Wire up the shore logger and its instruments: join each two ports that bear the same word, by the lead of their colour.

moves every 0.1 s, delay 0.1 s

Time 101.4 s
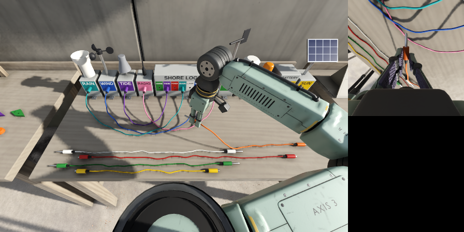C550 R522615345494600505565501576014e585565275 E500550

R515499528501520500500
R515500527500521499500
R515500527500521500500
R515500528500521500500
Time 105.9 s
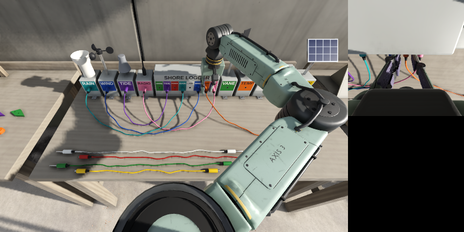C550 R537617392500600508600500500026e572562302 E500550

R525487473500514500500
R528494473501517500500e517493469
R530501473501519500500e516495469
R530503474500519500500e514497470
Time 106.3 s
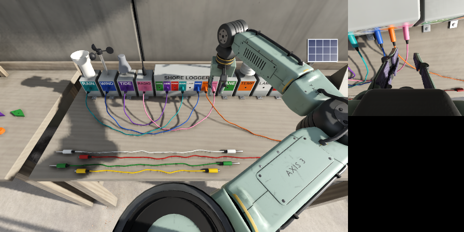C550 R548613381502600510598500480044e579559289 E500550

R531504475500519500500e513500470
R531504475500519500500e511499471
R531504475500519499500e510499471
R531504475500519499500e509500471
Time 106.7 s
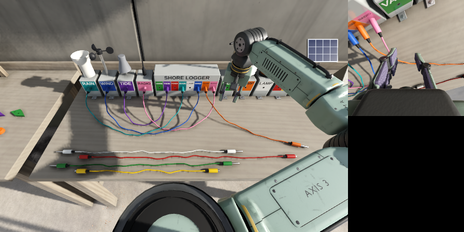C550 R560614371504599509589501455044e584559277 E500550

R531504475501519499500e508499471
R531505475501519500500e506498473
R531504475500519500500
R531504474500519500500
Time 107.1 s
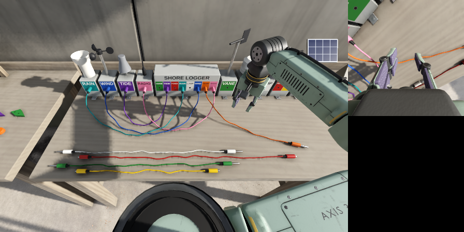C550 R573616360508599509574501432044e587559265 E500550

R530504475500519499500
R531504475500519499500
R531504475500519499500e501497478
R531504474500519499500
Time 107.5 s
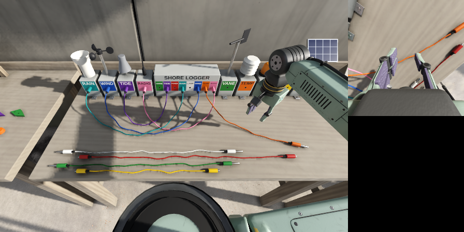C550 R586617350511599507553500415044e588559255 E500550

R531504474500520499500
R531504475500519499500
R531505475500519499500
R530505475500519499500e499499482
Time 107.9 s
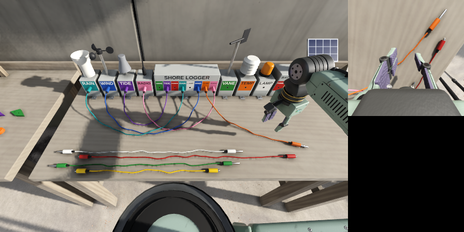C550 R598619340513599504528500404044e588559246 E500550

R528508476500518499500e499499484
R527510478500516499500
R518514486500510499500
R509516493500505499500
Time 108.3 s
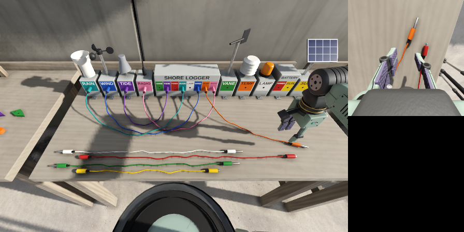C550 R610623331515599501504500400044e588561240 E500550

R503511497
hold
hold
hold
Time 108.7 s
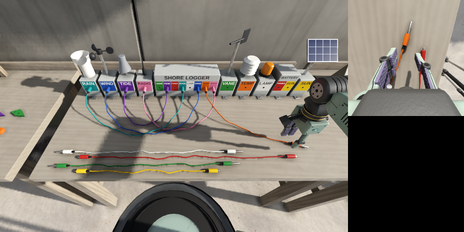C550 R611626329516599501501500400044e588562240 E500550

R506501501500504500479
R512503502500509500500
R517506502499514500500
R517509502499515500500e501502512
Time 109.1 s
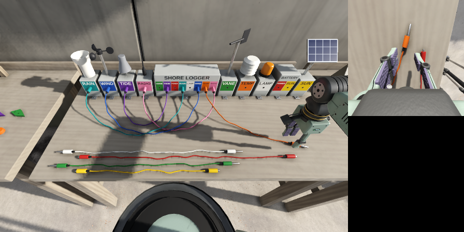C550 R614627330515599499493500400034e589563242 E500550

R513512501500513500500e501503509
R507514500500509500500
R502513500500505500500
R501510501
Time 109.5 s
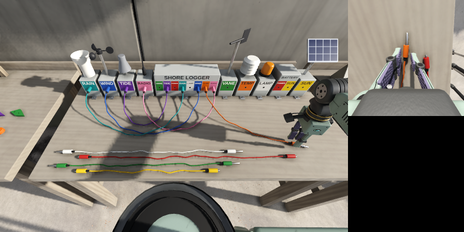C550 R619632330515599496477499403023e589565245 E500550

R500507500
R500505500
hold
hold
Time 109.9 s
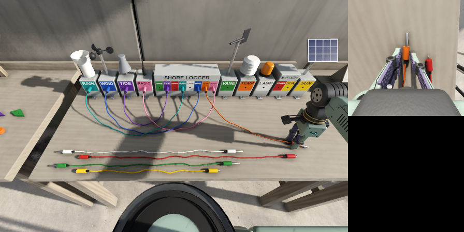C550 R619634330515599496476499403023e589566245 E500550

R500502500500500500477
hold
hold
hold
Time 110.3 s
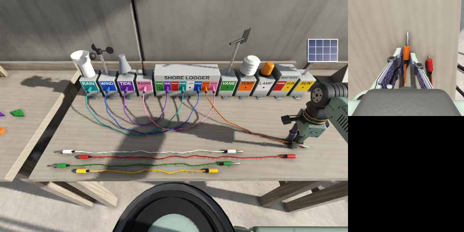C550 R619635331515599496476500403015e589566245 E500550

hold
hold
hold
hold
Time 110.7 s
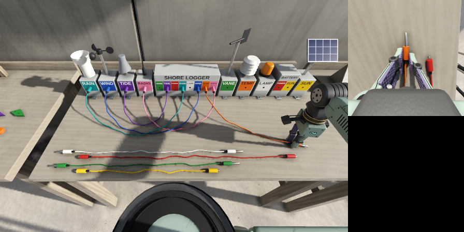C550 R619635331515599496476500403014e589566245 E500550

hold
hold
R500491499500498500500
R500481499500496500500
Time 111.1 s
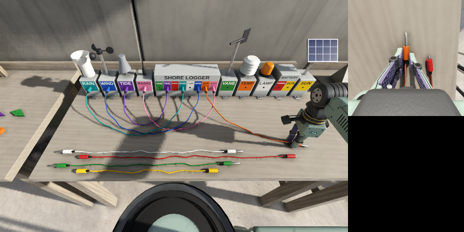C550 R619634330515599496477500403014e589566245 E500550

R499474501500491500500
R498475503500485500500e498486498
R497476506500482500500
R494476509500481500500
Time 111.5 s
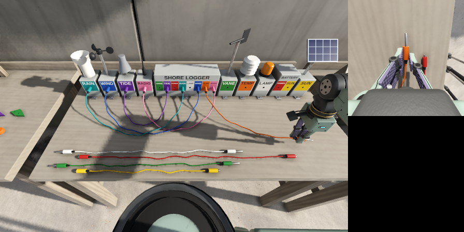C550 R618624331515599499495500400013e588561244 E500550

R491480513500480500500
R489484516500480500500
R487489518500480500500
R486493519500480500500e500497512
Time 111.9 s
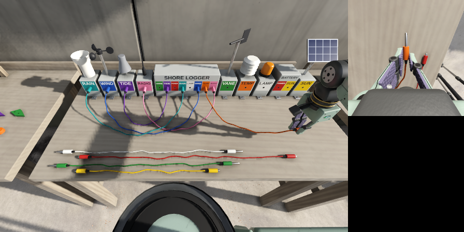C550 R614617337515599503523500403013e588559246 E500550

R485496520500480500500e500498512
R485498521500481500500e500500513
R485500520500481500500e500501512
R485500521500480501500
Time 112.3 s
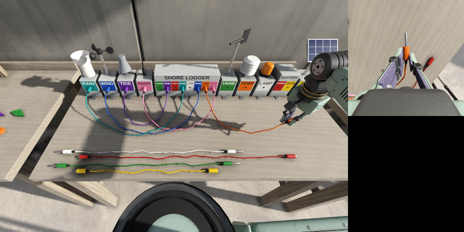C550 R608615346514599507549500413013e588559252 E500550

R485500520500480501500
R485500521500480500500
R486500520501481500500
R485499521501481500500
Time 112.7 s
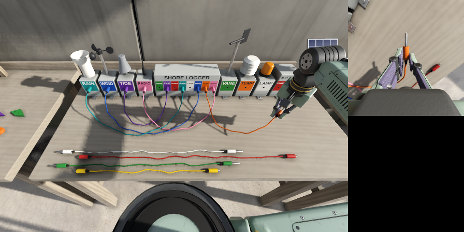C550 R602615354511599511571500430013e588561257 E500550

R485500520500480500500
R485500521500480500500e498500517
R486500520500481500500
R486500521501481500500
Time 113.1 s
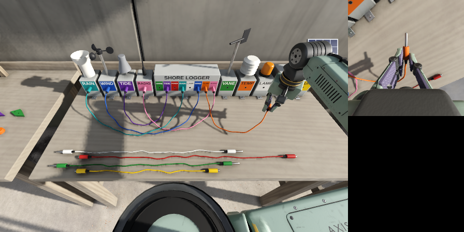C550 R595615362507599513588500452013e587561264 E500550

R486502521500481500500
R487503521500481500500
R488504522500480500500
R489505523501480500500e495503522
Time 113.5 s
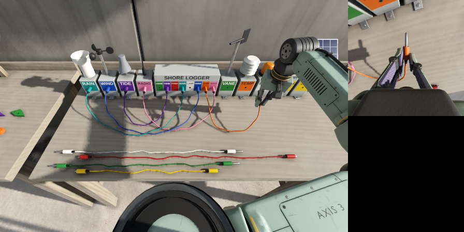C550 R590617371503599514598500478013e586564272 E500550

R492507524501482500500
R494509524501484500500
R496511522500489500500
R498510519
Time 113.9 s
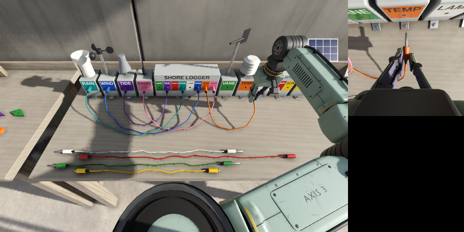C550 R587620381499599515600501501014e583566281 E500550

R500506511
hold
hold
hold
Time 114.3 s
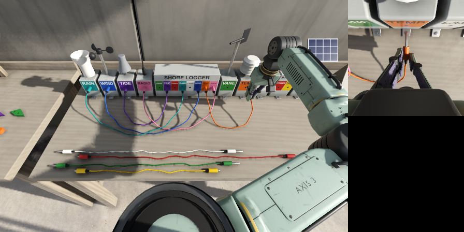C550 R587621384500599515600500501014e582568284 E500550

R500500503
R500500506
R500500508
R499500509
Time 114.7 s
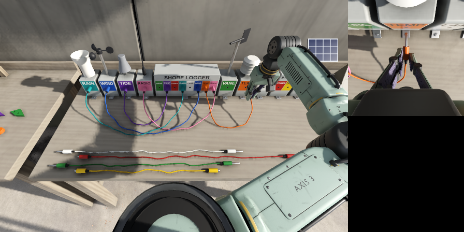C550 R587621385499599515600500501014e581568286 E500550

R499499510
R500499510501500499500
R500500510
R500500509
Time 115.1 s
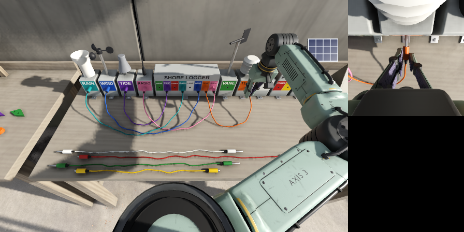C550 R587621389500599516600500501014e580568290 E500550

R500500509
R500500511
R500500512e494496511
R500500512
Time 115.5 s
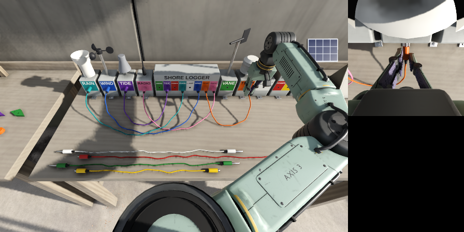C550 R587621392500599514600500501014e578568294 E500550

R499500513
R499501513504500500500
R500501512505500500500
R500501510505500500500
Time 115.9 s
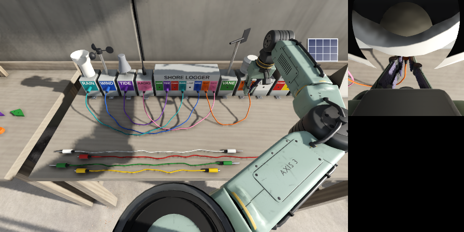C550 R587621394499599515600500502013e577567296 E500550

R499501509
R499500508
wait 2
R500500504501500499500
R500500501500500500512
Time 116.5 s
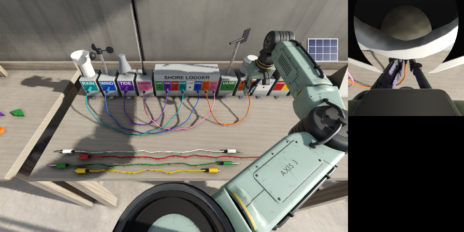C550 R587621395500599516600500502013e577568296 E500550

R500500500499500500500
hold
hold
hold
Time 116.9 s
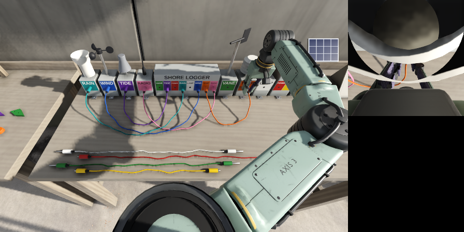C550 R587621395500599515600500502026e576567296 E500550

hold
R500499499
R499491495
R498483489500501500500
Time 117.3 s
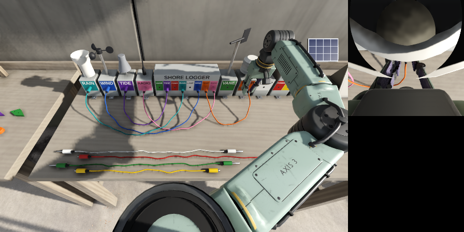C550 R587621394500599515600500502026e577567295 E500550

R494479480500505500500
R490480473500510500518e513486472
R485486470500515500500e512485471
R482492469499519500500
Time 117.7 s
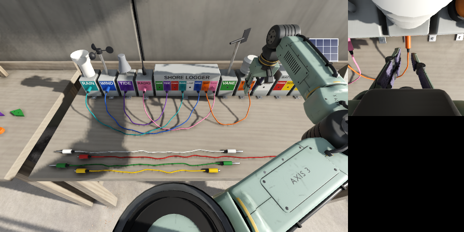C550 R584614386502599515600499492026e581562285 E500550

R481498469499521501500
R480499469499521501500
R479500469499521501500
R479500469499521501500e505492478
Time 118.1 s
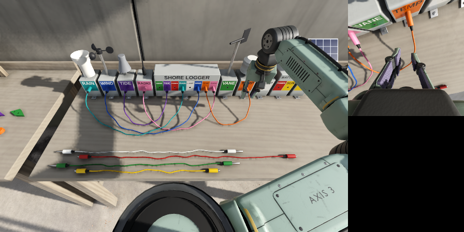C550 R576612373506599514593499464031e585559274 E500550

R480501470499521501500e503489480
R480501470499520501500
R479502469498520502500
R480500469499520502500
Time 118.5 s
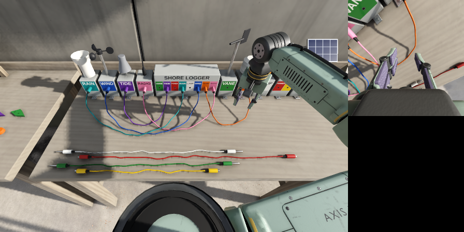C550 R568612360509599511579500439044e586556265 E500550

R480501470499521501500e500490484
R480501470499521501500
R479501470499520501500
R480500470499520501500
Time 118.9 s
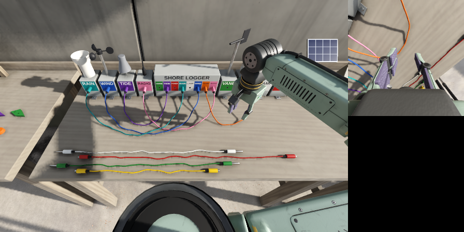C550 R560613348510599508558500419044e586553258 E500550

R479500469499521501500e498490485
R480501470499520501500e498489484
R479501470499520501500e498490485
R480501471499520501500e498491486
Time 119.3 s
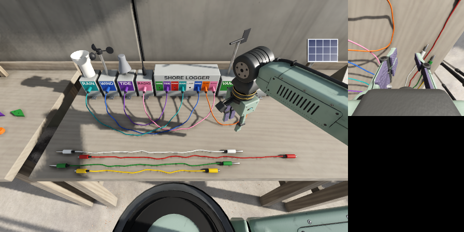C550 R552613335512599504533500405044e586548251 E500550

R483500475500517501500e498493487
R486500480500514501500e498494489
R492500488499508501500
R497501496499503501500
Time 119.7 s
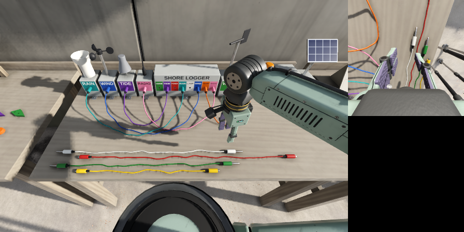C550 R545613326511599502511501401044e585546247 E500550

R500500500
hold
hold
B500496500
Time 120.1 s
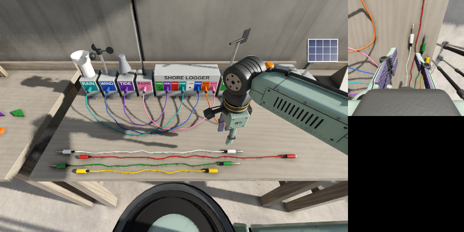C550 R545613325511599501510500400044e585546247 E500550

B499489500
B498480500
B496472500
B496466500
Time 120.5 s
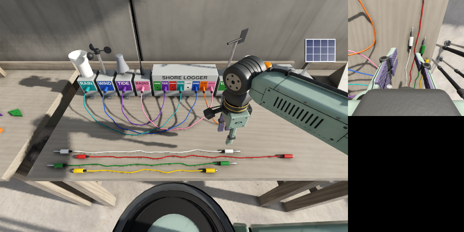C550 R545613325511599501510500400044e587546247 E500550

B496463500
B496461500
B495460500
B495460500
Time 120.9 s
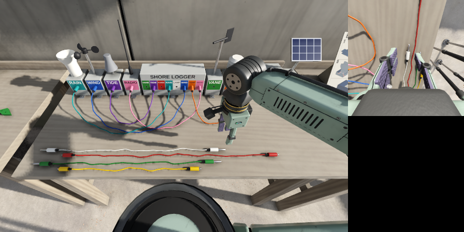C550 R545613325511599501510500400044e587546247 E500550

B496464500
B497469501
B497476501
B498483500
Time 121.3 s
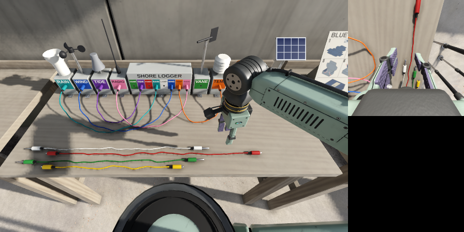C550 R545613325510599501510500400044e586546247 E500550

B499492500
hold
hold
hold
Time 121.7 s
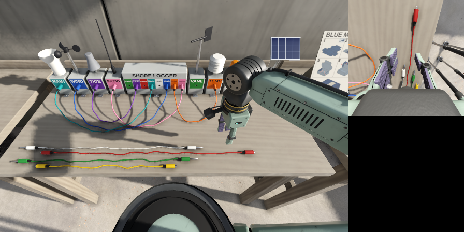C550 R545613325510599501510500400044e585546247 E500550

hold
R492502500
R482504500
R471507500
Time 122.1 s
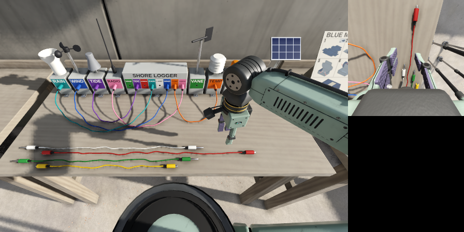C550 R543613325510599501510500400044e585546250 E500550

R465509500
R457512500e501512537
R454514500e500515542
R457517500
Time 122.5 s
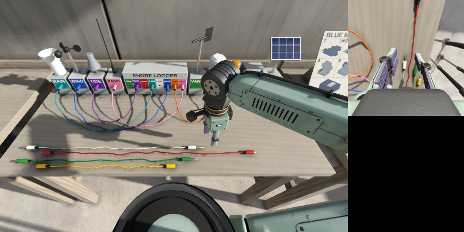C550 R528618325511599501510500400044e585549263 E500550

R464518500
R478517500
R489516500
R497510500
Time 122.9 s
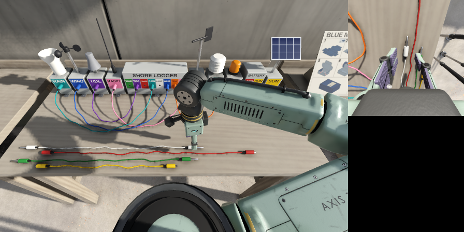C550 R515625325511599501510500400044e583551275 E500550

hold
R500500500
hold
R500501500500501500473
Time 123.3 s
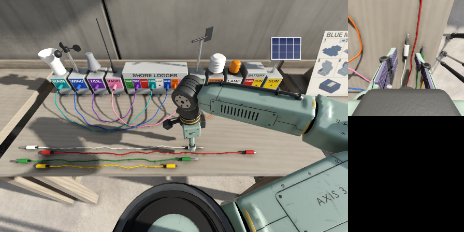C550 R515626325511599501510500400044e583551275 E500550

R499506501500504500500
R499511502500508500500
R499515502500509501500
R499515502500508501500
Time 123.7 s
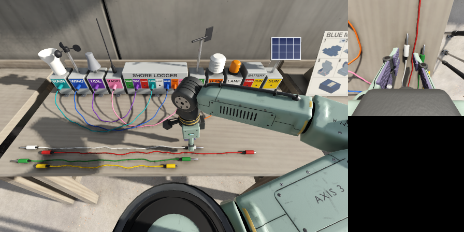C550 R514629326511599500502500400025e582553277 E500550

R499513501500505500500
R500509501
R500507500
R500504500
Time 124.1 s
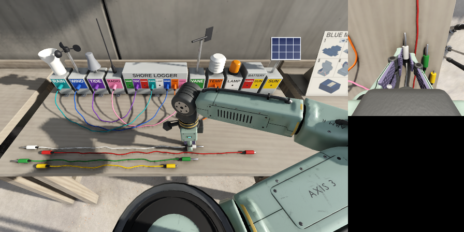C550 R514634326510599499496500400017e582555278 E500550

R500502500
R500501500
R500501500500500500483
hold
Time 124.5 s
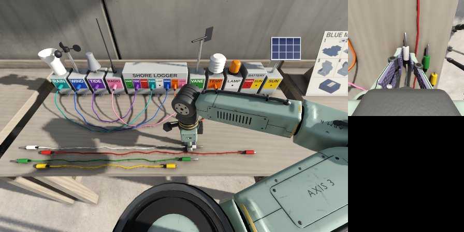C550 R514635326510599500496500400016e582555279 E500550

hold
hold
hold
hold
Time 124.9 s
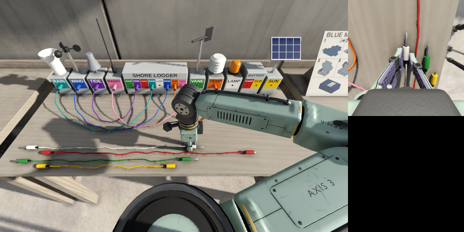C550 R514635326510599500496500400014e582555278 E500550

hold
hold
hold
hold
